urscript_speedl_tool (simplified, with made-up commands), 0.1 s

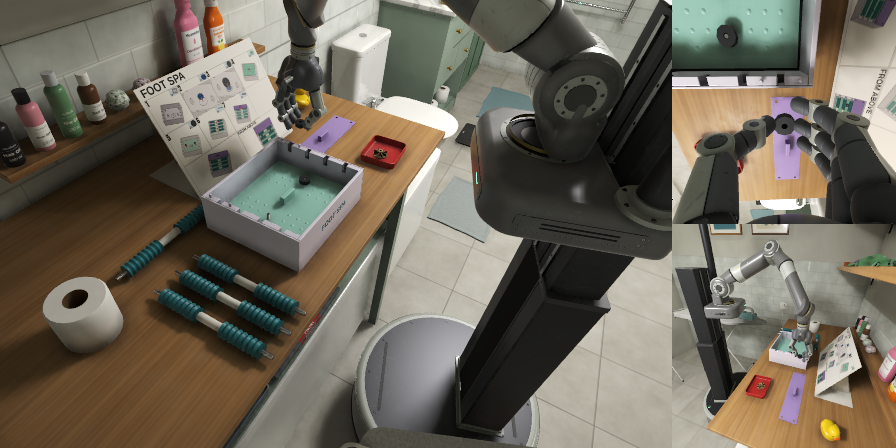R -62 580 1005, -3 100 1, -84 -3 53, 23, tips 0 -23 175, 30 17 178, 0 23 177, -30 31 178. Base. Camera 731, 4 69 72, 100 -6 0

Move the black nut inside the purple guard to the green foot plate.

speedl(in_tool([0.239, -0.095, -0.074, 0.01, -0.04, 0.28]), a=5)
rq_move(241)
set_thumb([0.000, 0.000, 0.000])
set_index([0.000, 0.000, 0.000])
set_middle([0.000, 0.000, 0.000])
set_ring([0.000, 0.000, 0.000])
set_base([0.000, 0.000, 0.00])
